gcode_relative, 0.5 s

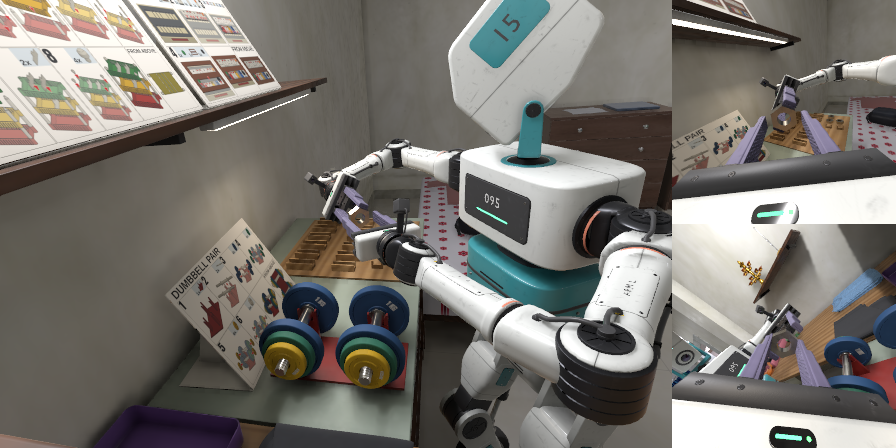R 385 -175 345, 1 100 0, 50 0 -86, 44. L 386 -144 344, 2 -100 -6, -100 -2 -1, 64. Base. Camera 638 640 695, -22 -89 -40, -96 28 -10

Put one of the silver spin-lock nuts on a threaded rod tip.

T1 G91 G1 X0.0 Y0.0 Z0.0 A0.0 B0.0 C0.0 S30.9
T2 G91 G1 X-0.2 Y-12.0 Z1.0 A0.6 B0.1 C0.2 S29.8
